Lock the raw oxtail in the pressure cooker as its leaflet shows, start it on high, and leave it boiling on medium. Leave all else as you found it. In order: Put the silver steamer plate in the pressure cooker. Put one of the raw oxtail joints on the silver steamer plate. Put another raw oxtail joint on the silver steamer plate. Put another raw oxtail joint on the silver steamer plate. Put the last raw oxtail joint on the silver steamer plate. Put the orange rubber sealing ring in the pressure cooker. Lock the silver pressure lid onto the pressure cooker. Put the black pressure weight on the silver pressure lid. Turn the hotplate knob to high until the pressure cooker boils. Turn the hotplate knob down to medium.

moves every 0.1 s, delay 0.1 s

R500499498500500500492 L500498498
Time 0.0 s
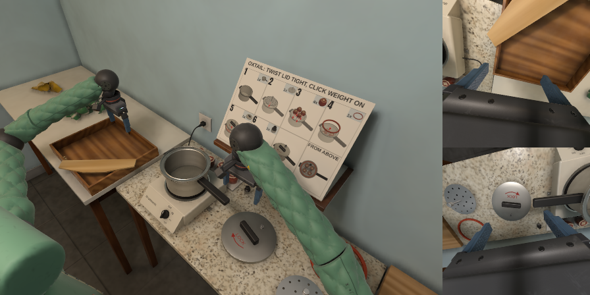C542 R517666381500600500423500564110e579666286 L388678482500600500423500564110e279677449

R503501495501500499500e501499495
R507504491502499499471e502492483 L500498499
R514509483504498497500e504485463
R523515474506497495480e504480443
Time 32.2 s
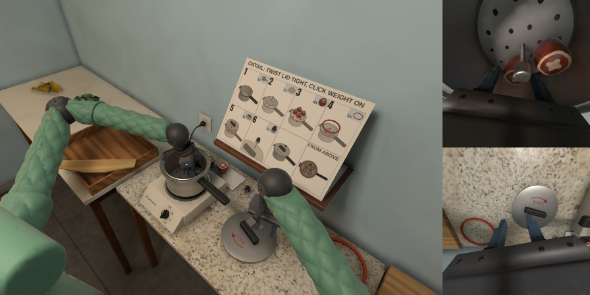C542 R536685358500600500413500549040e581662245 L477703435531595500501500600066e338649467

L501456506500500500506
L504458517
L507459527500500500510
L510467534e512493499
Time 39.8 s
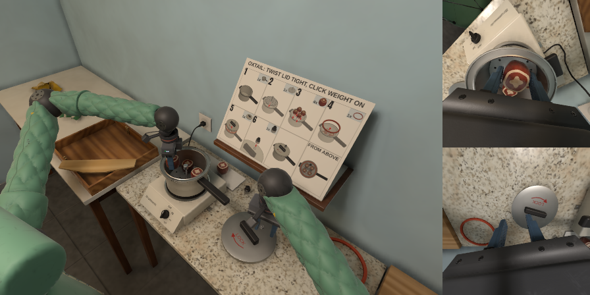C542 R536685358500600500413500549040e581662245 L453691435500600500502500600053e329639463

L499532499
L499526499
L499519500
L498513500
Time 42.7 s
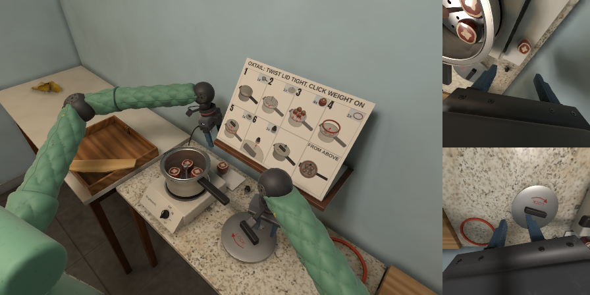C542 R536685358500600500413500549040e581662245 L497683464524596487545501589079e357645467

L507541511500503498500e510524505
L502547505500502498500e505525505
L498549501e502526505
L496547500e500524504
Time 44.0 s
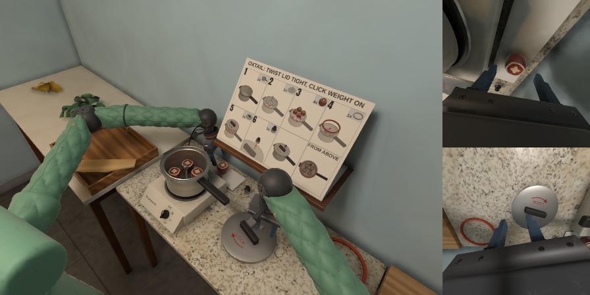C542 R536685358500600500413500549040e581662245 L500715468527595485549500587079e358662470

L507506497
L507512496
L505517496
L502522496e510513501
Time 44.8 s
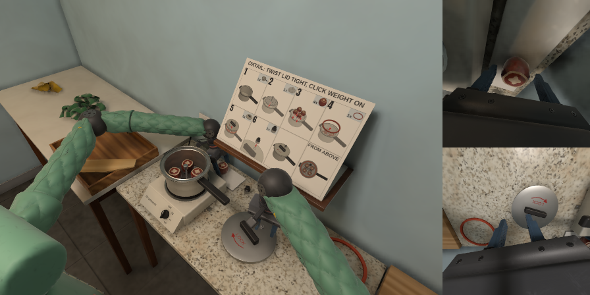C542 R536685358500600500413500549040e581661245 L504728466527595485549500587079e362667471

L499500499
hold
L498499500500501500469
hold
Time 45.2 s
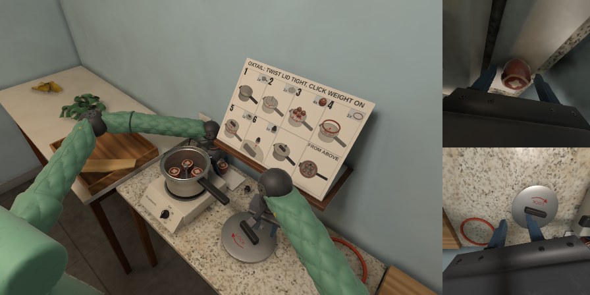C542 R536685358500600500413500549040e581662245 L504729466527595485549500587079e362667471

L499500500500500500500
hold
hold
hold
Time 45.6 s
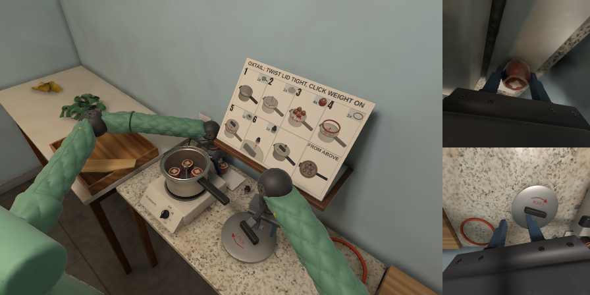C542 R536685358500600500413500549040e581662245 L504729466527595485549500587053e362667471

L499492501
L500482502
L500466505
L500453506500501500500e507485498
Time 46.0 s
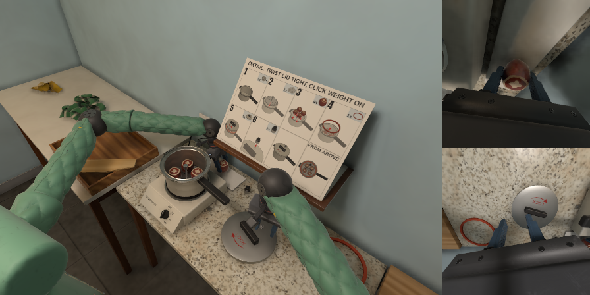C542 R536685358500600500413500549040e581662245 L504725467527595485549500587053e362667470

L499446505500504500500e508480497
L498443501500507500500e509479496
L496447496500510500500e508483496
L494447493500514500500e510487497
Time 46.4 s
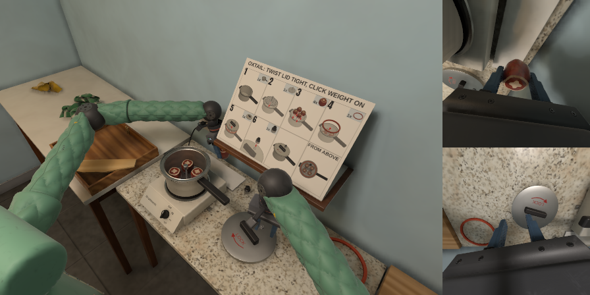C542 R536685358500600500413500549040e581662245 L504703468525595483555500583053e363658469

L490450488500517500500e507487497
L486455484500518500500e504488497
L480461480500519500500e500492498
L474468477499520500500e495497500
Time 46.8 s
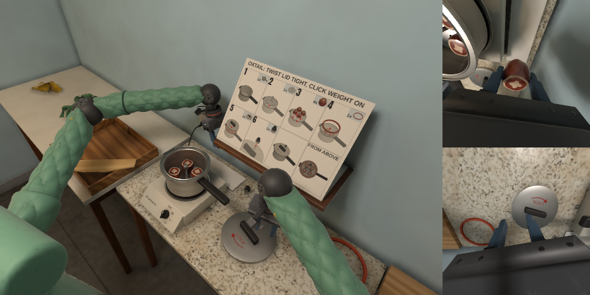C542 R536685358500600500413500549040e581662245 L500683463521595478574499567053e363651468

L467478474499520500500e488500501
L462485471500520500500e483501501
L460492467500520500500e481504501
L461497465499519501500e482508502
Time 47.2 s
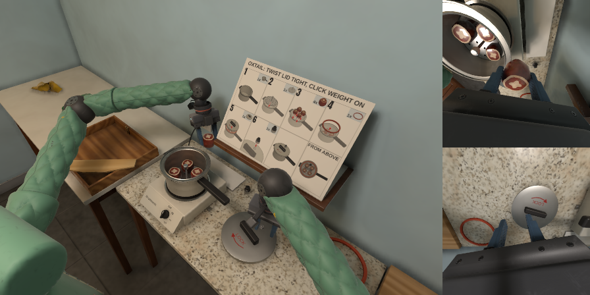C542 R536685358500600500413500549040e581662245 L486675451514595473590499543053e356649468

L463502460499519501500e485508502
L466506457500520501500e488509502
L469510455500520500500e491510502
L474511458499518500500e495510502
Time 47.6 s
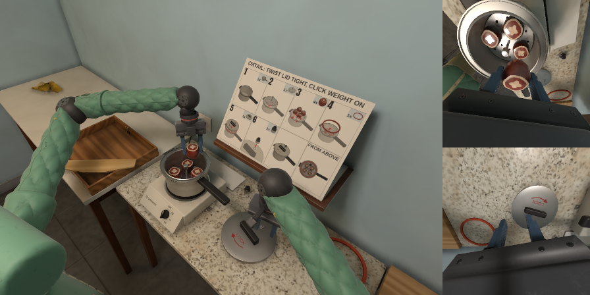C542 R536685358500600500413500549040e581662245 L472677435505595471599500516053e347650468

L480509467499513501500e501506501
L487506478499509501500
L493502489
L497500497500501500500
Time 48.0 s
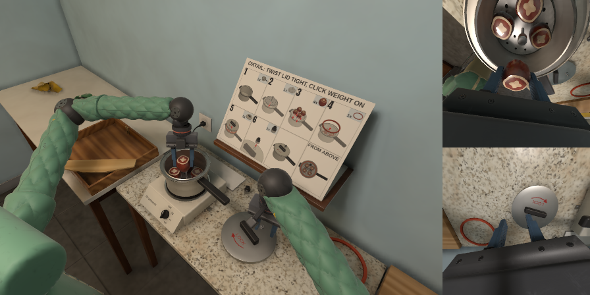C542 R536685358500600500413500549040e581662245 L465680422499595469600500499053e345652468

hold
hold
L499504499
L499510499
L498521500
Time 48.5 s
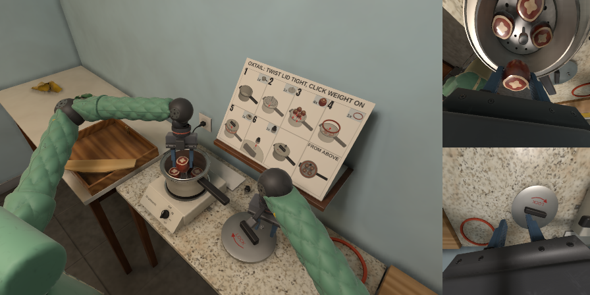C542 R536685358500600500413500549040e581662245 L465681422499595469600500499053e345653468

L498530500e500516503
L498536500e500517503
L499536500e500518503
L499534500e500518503
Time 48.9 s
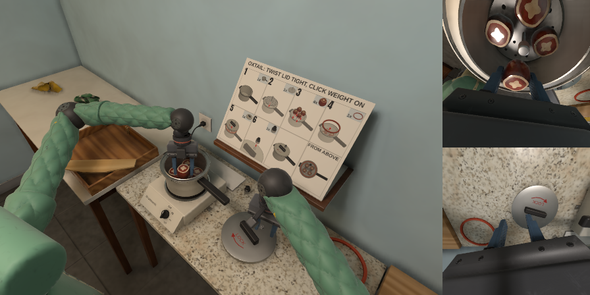C542 R536685358500600500413500549040e581662245 L464693422499595469600500499053e344658469

L499527500
L499518500
L498513499
L498508500
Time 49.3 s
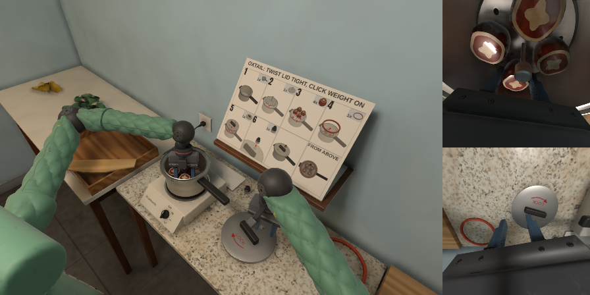C542 R536685358500600500413500549040e581662245 L465705422499595469600500499053e343664470

L499504500500500500513
hold
hold
hold
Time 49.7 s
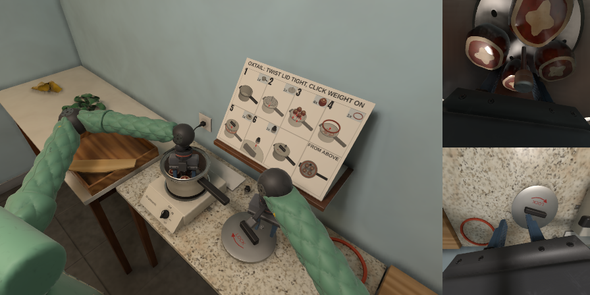C542 R536685358500600500413500549040e581662245 L464708422499595469600500499066e343665470

hold
hold
R502500497500503500500 L499493499
R506502494500506500500 L499485499
R513505489500511500500 L499473499e504489499
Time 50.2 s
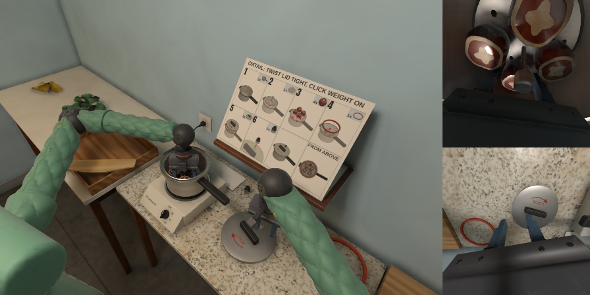C542 R536685358500600500413500550040e581662245 L464707422499595469600500499066e343665470

R519507485500516500500 L499464500e505484498
R523509481500519500500 L499457503499499500500e503484498
R525510481500519500500 L499459509498497499508e502489498
R528511480500520500500 L499464522495493499500e495496499
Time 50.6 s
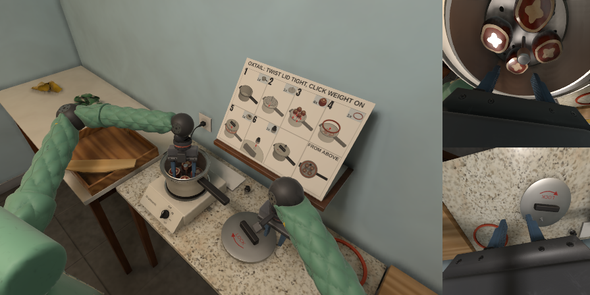C542 R544688352500600500426500567040e580665236 L464694423499595469600500499066e343659469

R530512480500519500500 L498473534491490499515e489504500
R534514479500520500500 L495478542489487499500e485508500
R536515479500520499500 L493482542488486498504e482508499
R538516480500519499500 L490486537488486497500
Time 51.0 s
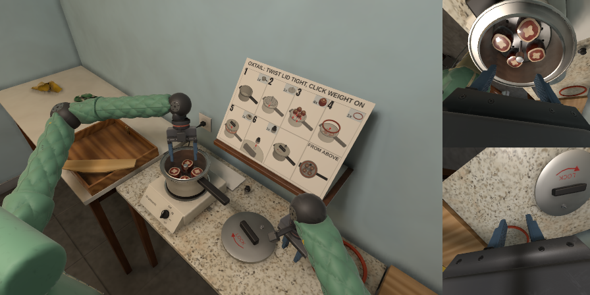C542 R557694344499600500448500585040e577668223 L464682435506591459599500513081e337658469

R540517482500519500500 L486488531488485497500
R542520487500520500500 L481491524489485496500
R544523490500520499500e498507493 L477494519489485495500
R546525494500520499500e499504497 L474498516489485495500
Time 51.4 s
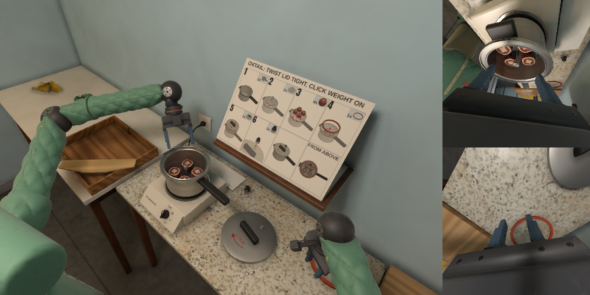C542 R574702337499600500474500597040e575673213 L459677449520582447594499534085e326662467

R547526497500519499500 L474502515489485495500
R546526499500519499500 L474508515489486494500e461519489
R542523500500517500500 L475511515489486493500e460517487
R532518499500513499500 L474516516490486493500e459518485
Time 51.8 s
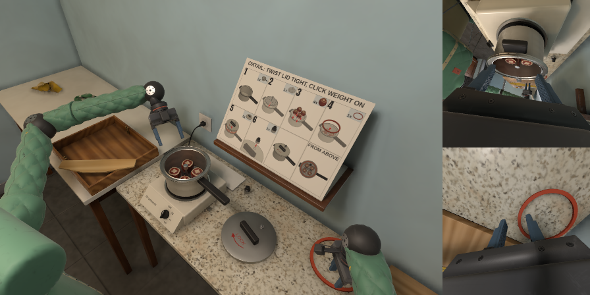C542 R594713335500600500502500600040e574675211 L449678455538571441585499553085e308669463

R519511499500508499500 L477518515491487494500e464517485
R509504500501504499500 L482514511493490495500
L488508507496494496500
L495503503
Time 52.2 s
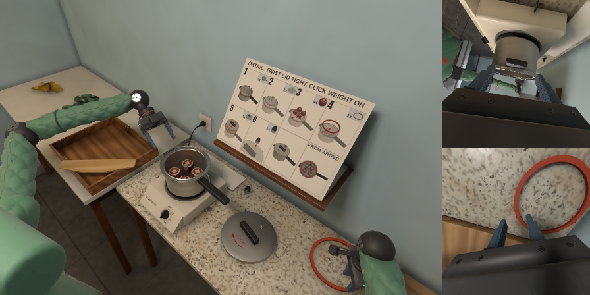C542 R604720335500600500516500599040e574676212 L439685461555559441574500568085e291675456

L498501500499499500500
L500499499
hold
L499498499
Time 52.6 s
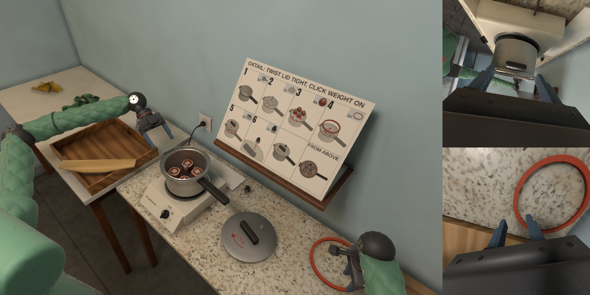C542 R604720335500600500516500599040e574676212 L438686462557557441572500570085e289676455

hold
R500498499
R500498498 L500498498
hold
hold
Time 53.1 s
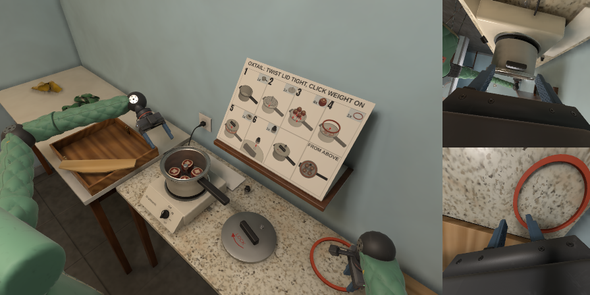C542 R604719335500600500516500599040e574676212 L438686462557558441572500570085e289676455

hold
R499503500
R499508500
R500517500
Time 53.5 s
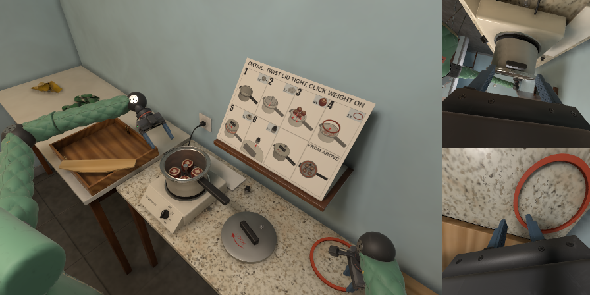C542 R604721335500600500516500599040e574676212 L438686462557558441572500570085e289676455

R500523500
R499525500
R499520500
R499514499
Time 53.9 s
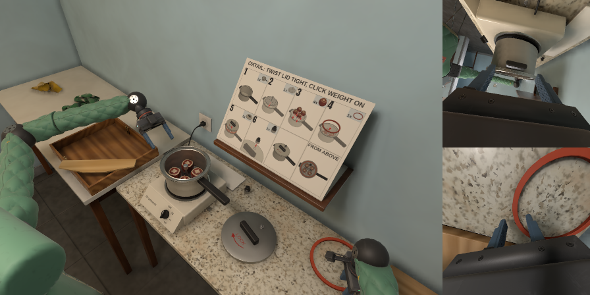C542 R604730335500600500516500599040e574679212 L438686462557558441572500570085e289676455

R499509499
R499504500
R499501500
hold
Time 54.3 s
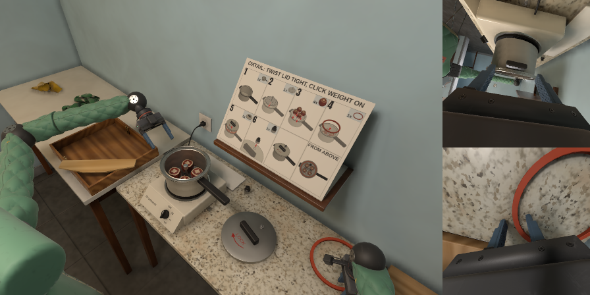C542 R604734335500600500516500599040e574680211 L438686462557558441572500570085e289676455

R500499499500500500460
hold
R499499500
hold
hold
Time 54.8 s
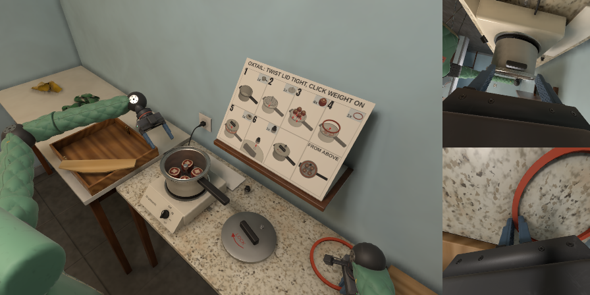C542 R604734335500600500516500599011e574680212 L438686462557558441572500570085e289676455

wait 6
R500499500
hold
hold
hold
R494494499
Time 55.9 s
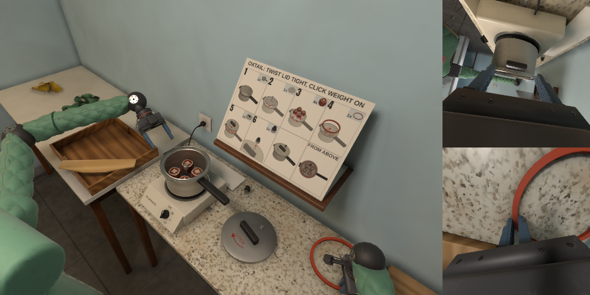C542 R605735335500600500516500599010e574680212 L438686462557558441572500570085e289676455

R487487499
R477475498500499500500
R468465498500498500500
R462459498500497500500
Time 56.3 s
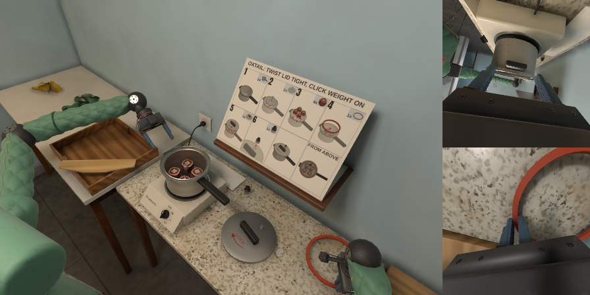C542 R598728334500600500515500599010e574679211 L438686462557558441572500570085e289676455

R460458499500497500500
R459460502e502488506
R459463506500498501500
R457465511
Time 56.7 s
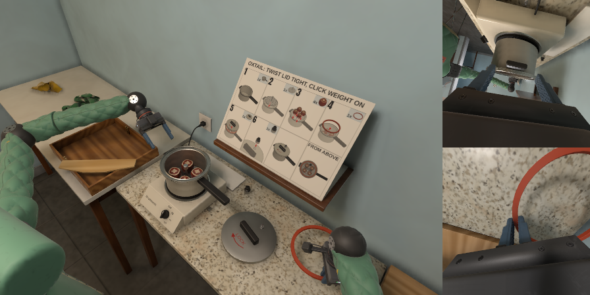C542 R582712335501600500512500599010e573676209 L438686462557558441572500570085e289676455

R455468514
R454471518500499500500
R454472521
R453473522e510487537
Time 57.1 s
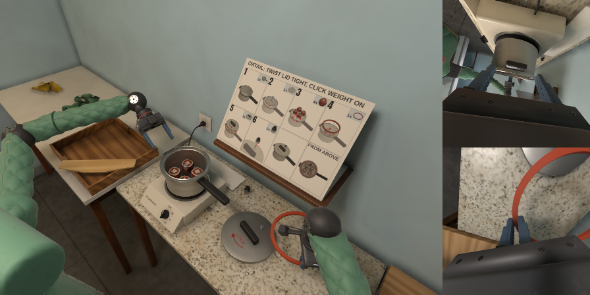C542 R563699341501600500510500600010e576671217 L438686462557558441572500570085e289676455

R454474521e508483539
R454473521500499501500
R454474522
R454477524
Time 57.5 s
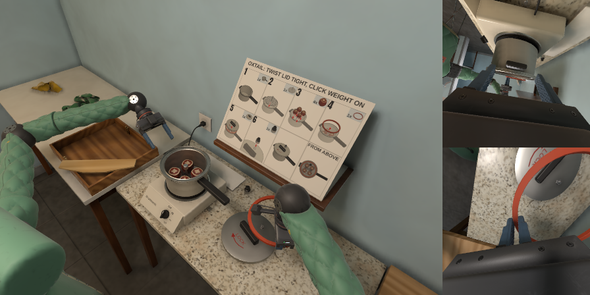C542 R544689351500600500509500600010e579665232 L438686462557558441572500570085e289676455

R454480526501499500500e504483549
R455484529e502482551
R456487531e500483554
R457490533500499500500e498486558
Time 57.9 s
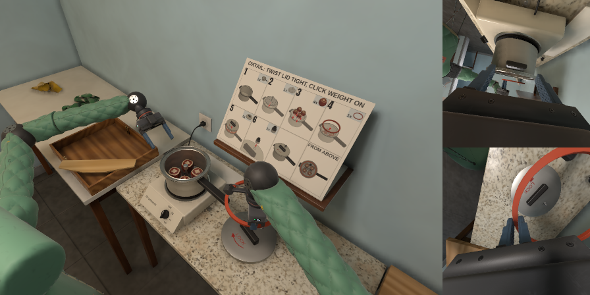C542 R525681363500600500508500600010e581657251 L438686462557557441572500570085e289676455

R458490533e495486558
R458492534e493487557
R457492534501499501500e490488557
R456492535e487488559
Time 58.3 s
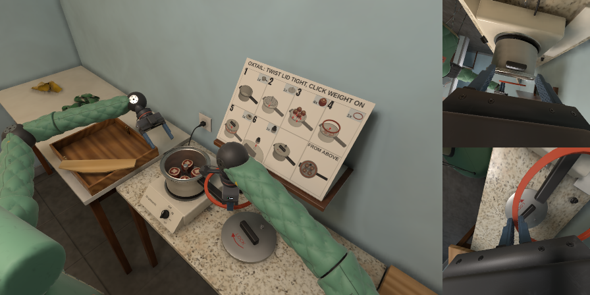C542 R507678377501600499507501600010e578650274 L438686462557557441572500570085e289676455

R456492535501499500500e484488559
R457494535501499500500e482489557
R458497534501498500500e480492555
R459501533e479496553
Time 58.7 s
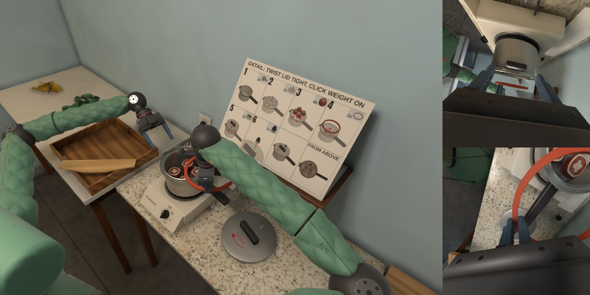C542 R488676393500600500505500600010e572643298 L438686462557557441572500570085e289676455

R459505533501497501500e478500552
R461510532501497501500e477503550
R463512530501496500500e477505547
R473510521e483506534
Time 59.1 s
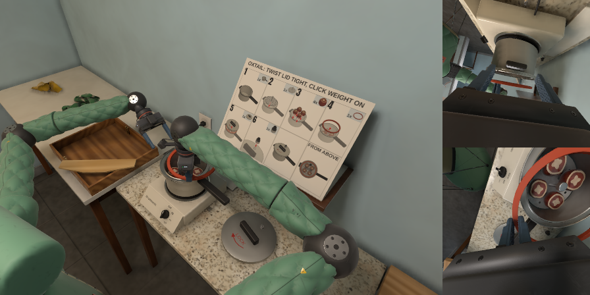C542 R471679407500600499502501600010e562641319 L438686462557557441572500570085e289676455

R482506513501498500500e488505523
R493501505
hold
R500499498
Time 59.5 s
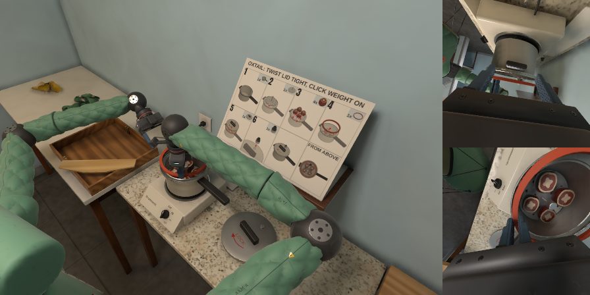C542 R465682412500600500499500600010e557642328 L438686462557557441572500570085e289676455

hold
hold
R500498499
R501498498
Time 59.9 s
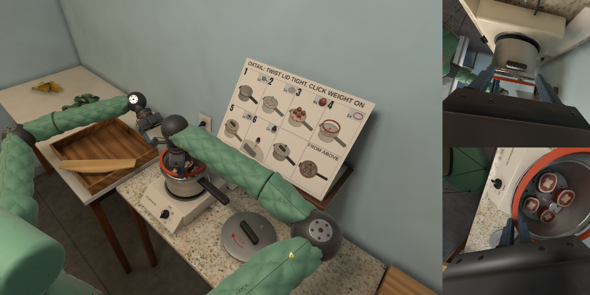C542 R464682412500600500499500600010e557642328 L438686462557557441572500570085e289676455

hold
R501498498
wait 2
R500499499
R500501498
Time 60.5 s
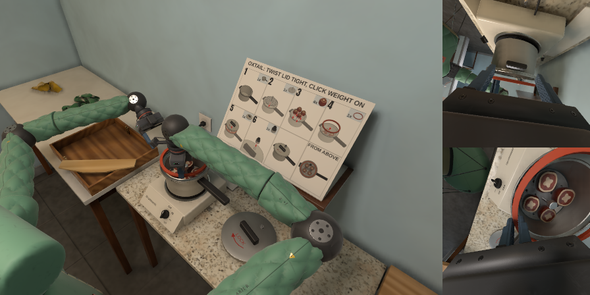C542 R465682412500600500499500600010e557642328 L438686462557557441572500570085e289676455

R500503498
R501505498
R501506498
R500506498
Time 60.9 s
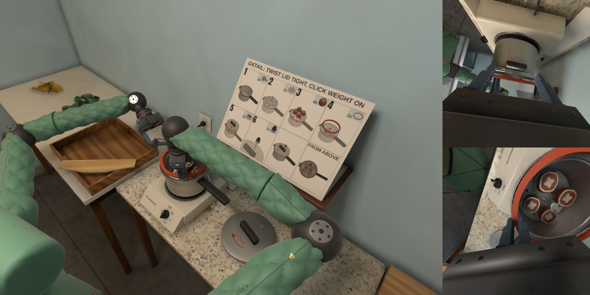C542 R465683412500600500499500600010e558643328 L438686462557557441572500570085e289676455

R500505498
R500504498
R500502499
R500500499500500500512
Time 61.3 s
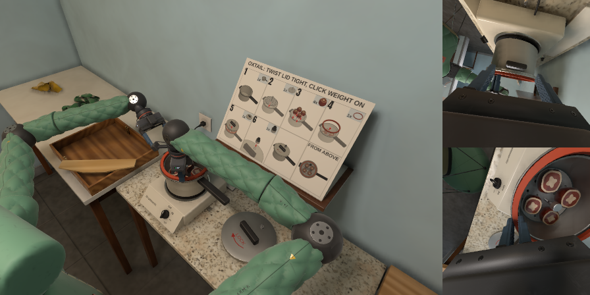C542 R465686412500600500499500600010e558645328 L438686462557557441572500570085e289676455

hold
hold
hold
hold
